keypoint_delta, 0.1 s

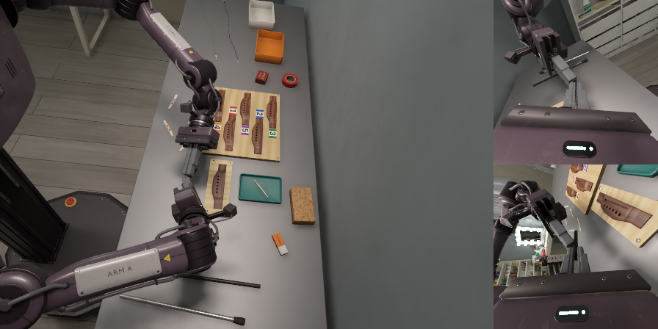R -69 765 443, -19 40 90, 34 88 -32, 7. L -71 763 483, -18 34 -93, -84 44 32, 2. Camera 1675, 9 82 56, 99 -11 0

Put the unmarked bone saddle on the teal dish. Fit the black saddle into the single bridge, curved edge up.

R500500500496488504505511496 L500500500503498499496502501
